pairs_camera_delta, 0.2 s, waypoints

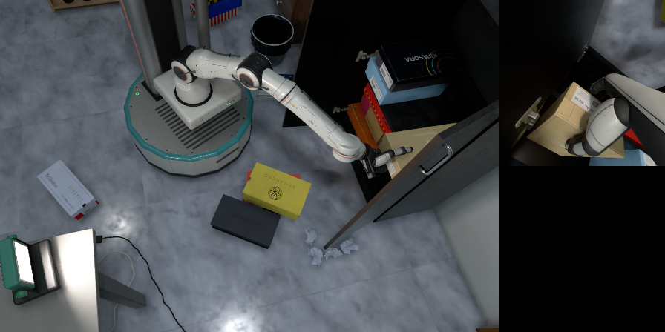R 587 -32 1399, 97 -18 13, -4 43 90, 86, tips 21 10 177, 30 116 178, 5 117 178, -17 116 173, -38 127 155. Base. Camera 1747, 5 -43 -90

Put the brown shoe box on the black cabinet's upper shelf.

position x=+0 y=+0 z=+0 rotation rx=+0.0 ry=+0.2 rz=-0.3 grip=+10 thumb thumb_x=+0 thumb_y=-6 thumb_z=+0 index index_x=+0 index_y=+8 index_z=+0 middle middle_x=+0 middle_y=+8 middle_z=+0 ring ring_x=+0 ring_y=+9 ring_z=+0 little little_x=+0 little_y=+3 little_z=-1 | base forward=+0 left=+0 turn_left=+0.1
